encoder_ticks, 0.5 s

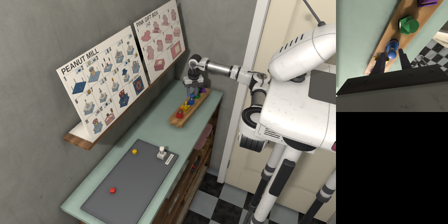R joints 87 96 -88 89 -84 92 -129, 653 -381 110, 1 0 -100, -76 -65 0, 35. Torso joints 615. Base. Camera 233 817 1015, 34 -69 -64, -90 -44 1
3043,3142,1049,3060,1091,3093,586,35,615,0,0,2048

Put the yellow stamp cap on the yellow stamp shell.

3030,3172,1078,3124,1110,3101,652,38,615,0,0,2048
